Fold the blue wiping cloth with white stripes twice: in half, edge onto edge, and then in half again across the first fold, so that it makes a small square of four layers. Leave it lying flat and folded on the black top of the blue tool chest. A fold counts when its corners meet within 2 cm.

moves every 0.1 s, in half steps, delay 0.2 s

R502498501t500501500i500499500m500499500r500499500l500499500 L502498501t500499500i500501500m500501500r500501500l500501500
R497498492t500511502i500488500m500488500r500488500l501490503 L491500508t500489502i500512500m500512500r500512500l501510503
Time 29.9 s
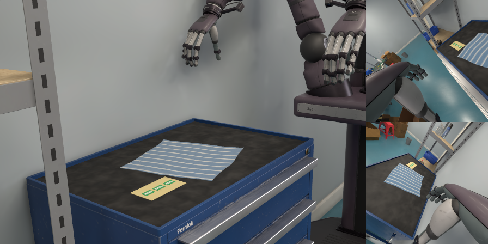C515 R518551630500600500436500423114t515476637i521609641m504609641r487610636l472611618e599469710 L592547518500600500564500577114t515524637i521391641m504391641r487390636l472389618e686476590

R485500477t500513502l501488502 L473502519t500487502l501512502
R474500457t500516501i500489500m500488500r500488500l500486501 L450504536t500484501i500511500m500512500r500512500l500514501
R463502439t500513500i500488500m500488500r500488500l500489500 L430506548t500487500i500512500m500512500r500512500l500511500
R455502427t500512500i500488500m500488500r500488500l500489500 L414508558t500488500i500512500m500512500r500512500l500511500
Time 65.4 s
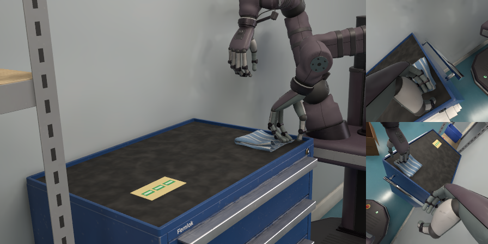C515 R557564647522594526440534427026t515521640i521562640m504563640r487563636l473566621e611513728 L577603571513598489576483438020t515476639i521441640m504440640r488440636l472437621e678532572

L500448500500500503500
L496432499503500505500
L494412498505500507500
L491400498506500508500
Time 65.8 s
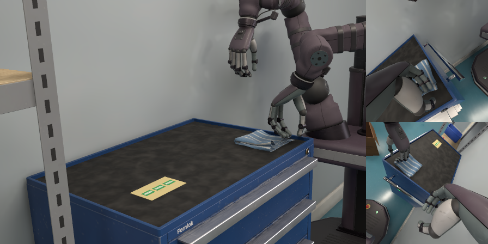C515 R557564647522594526440534427026t515521640i521562640m504563640r487563636l473566621e611513728 L577597571513599489576483437021t515476639i521441640m504440641r488440636l472437621e678531573

L490396499506502508500
L491402498506500508500
L493418499506500505500
L496434499505500504500
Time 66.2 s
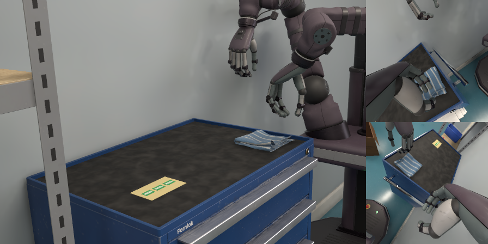C515 R557564647522594526440534427026t515521640i521562640m504563640r487563636l473566621e611513728 L575583571509599492577488437021t515476639i521441640m504440641r488440636l472437621e678529575

L499460502503500503500e494504498
L502480501
L503494500
hold
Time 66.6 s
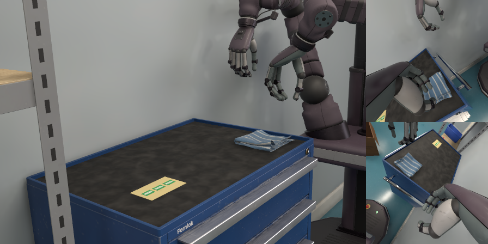C515 R557564647522594526440534427026t515521640i521562640m504563640r487563636l473566621e611513728 L574571571506600495577493436021t515476639i521441640m504440641r488440636l472437621e676529576

hold
L491512495497500497500
L480528486494500495500
L467552477494500492500
L461566472492500491500
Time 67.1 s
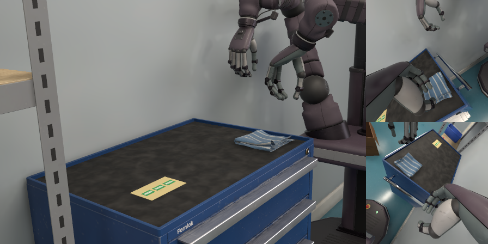C515 R557564647522594526440534427026t515521640i521562640m504563640r487563636l473566621e611513728 L574571571506600495577492437021t515476639i521441640m504440641r488440636l472437621e676530575

L461582472492500491500
L464590474492500494500
L474588481495500496500
L483578486
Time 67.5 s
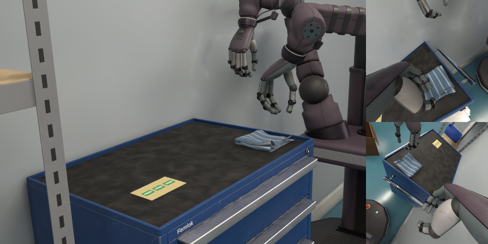C515 R557564647522594526440534427026t515521640i521562640m504563640r487563636l473566621e611513728 L568581566511599491576486437021t515476639i521441640m504440641r488440636l472437621e667535574

L492562491
L497548495
L498530496
L498518499
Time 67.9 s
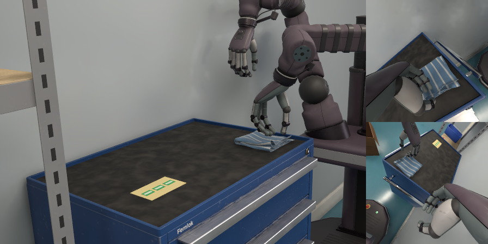C515 R557564647522594526440534427026t515521640i521562640m504563640r487563636l473566621e611513728 L564596563513599489576483437021t515476639i521441640m504440641r488440636l472437621e663540572

L498508496
L497502495
L497498492
L495496490
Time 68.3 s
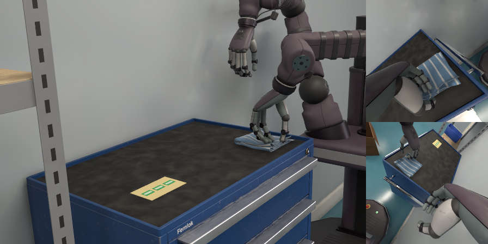C515 R557564647522594526440534427026t515521640i521562640m504563640r487563636l473566621e611513728 L563600562513599489576483437021t515476639i521441640m504440641r488440636l472437621e663541571

L493496489
L493494489
hold
hold
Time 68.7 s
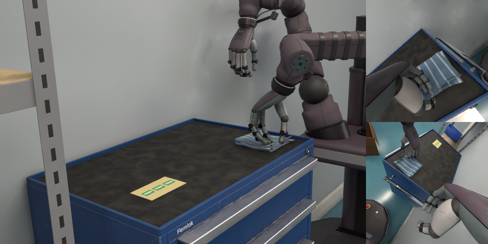C515 R557564647522594526440534427026t515521640i521562640m504563640r487563636l473566621e611513728 L562600561513599489576483437021t515476639i521441640m504440641r488440636l472437621e661542571

hold
L501506498
L501512496
L501516496
L503512497
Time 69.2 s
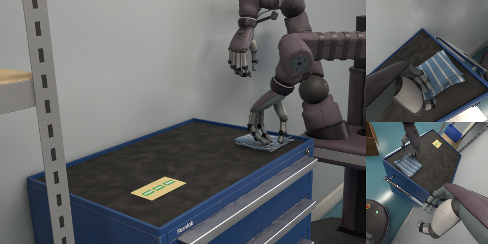C515 R557564647522594526440534427026t515521640i521562640m504563640r487563636l473566621e611513728 L561600560513599489576483437021t515476639i521441640m504440641r488440636l472437621e660543571

L503506500
L503498500
L503484503m500500499
L508468506
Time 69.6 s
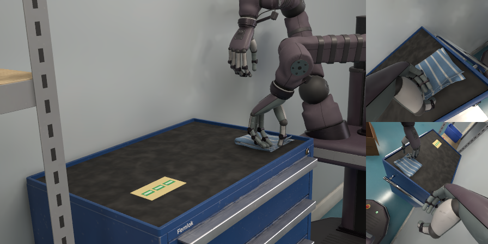C515 R557564647522594526440534427026t515521640i521562640m504563640r487563636l473566621e611513728 L561602559513599489576483437021t515476639i521441640m504440641r488440636l472437621e660544570

L519464524
L533470541
L547482562e554458504
L556490569e564454508
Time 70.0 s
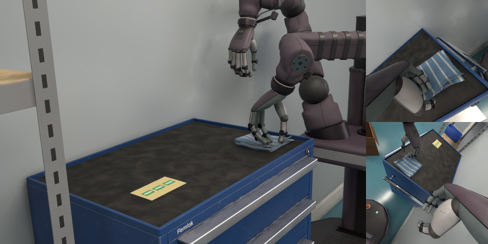C515 R557564647522594526440534427026t515521640i521562640m504563640r487563636l473566621e611513728 L562599560513599489576483437021t515476639i521441640m504440640r488440636l472437621e661542571

L558498571e563456509
L554504560
L545510543
L536514528
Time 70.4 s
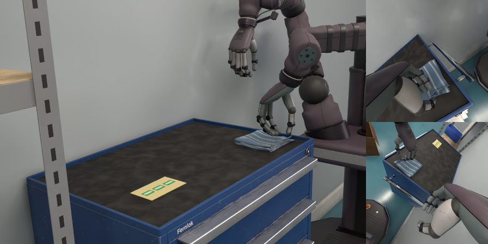C515 R557564647522594526440535427026t515521640i521562640m504563640r487563636l473566621e611513728 L570597571513599489576483437021t515476639i521441640m504440640r488440636l472437621e672534573

L526514512
L520516501
L514516496
L512518495
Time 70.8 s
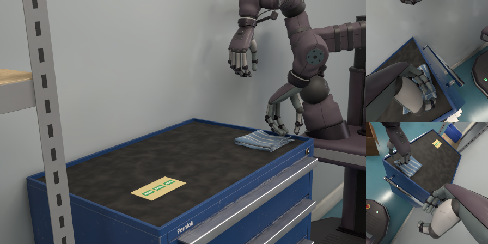C515 R557564647522594526440534427026t515521640i521562640m504563640r487563636l473566621e611513728 L577599577513599489576483437021t515476639i521441640m504440640r488440636l472437621e678530574

L510516495
L507516495
hold
L503506500
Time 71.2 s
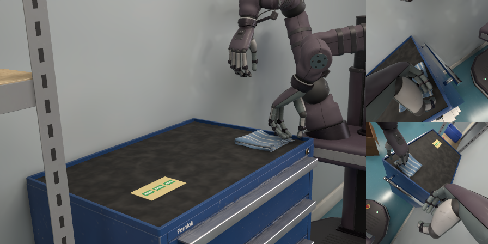C515 R557564647522594526440534427026t515521640i521562640m504563640r487563636l473566621e611513728 L579602576513599489576483437021t515476639i521441640m504440640r488440636l472437621e680530574

L503504500m500499501
L503500500m500499502
L503486500
L503468500i500499501
R502498501 L501442498
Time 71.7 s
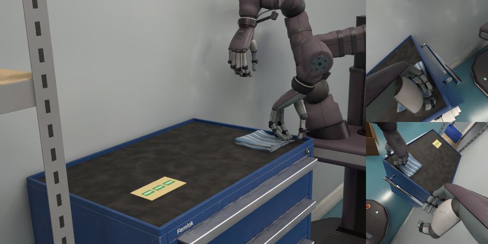C515 R557564647522594526440534427026t515521640i521562640m504563640r487563636l473566621e611513728 L579603576513599489576483437020t515476639i521441640m504441639r488440636l472437621e680530573

L498420499
L495400496502500504500m500500499
L491392492505500507500
L486394488506500508500
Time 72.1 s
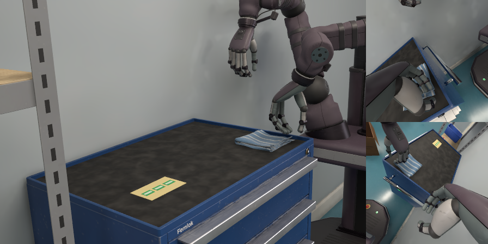C515 R557564647522594526440534427026t515521640i521562640m504563640r487563636l473566621e611513728 L579595576513599489576483437021t515476639i521440641m504440641r488440636l472437621e680529575

L484406489508500509500
L484426489509500508500
L488444490508500506500
L492466494
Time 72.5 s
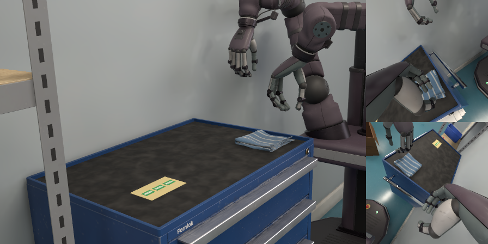C515 R557564647522594526440534427026t515521640i521562640m504563640r487563636l473566621e611513728 L576577574509599492577489437021t515476639i521440641m504440640r488440636l472437621e679528577

hold
hold
hold
hold
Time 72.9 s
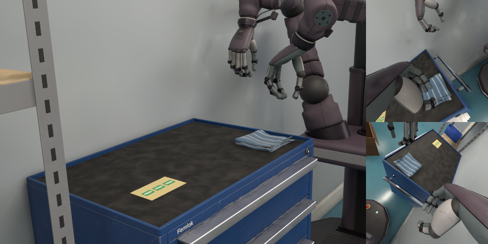C515 R557564647522594526440534427026t515521640i521562640m504563640r487563636l473566621e611513728 L574570573506600496577493437021t515476639i521440641m504440640r488440636l472437621e677528576

hold
hold
hold
hold
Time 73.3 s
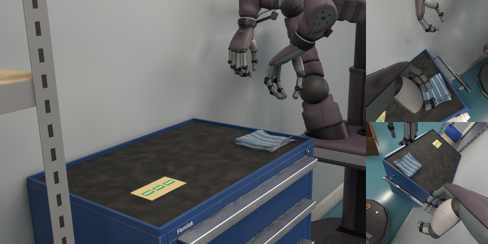C515 R557564647522594526440534427026t515521640i521562640m504563640r487563636l473566621e611513728 L574570573506600496577493437021t515476639i521440641m504440640r488440636l472437621e677528576

hold
hold
hold
hold
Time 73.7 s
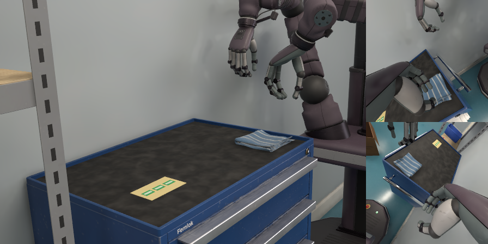C515 R557564647522594526440534427026t515521640i521562640m504563640r487563636l473566621e611513728 L574570573506600496577493437021t515476639i521440641m504440640r488440636l472437621e677528576

done
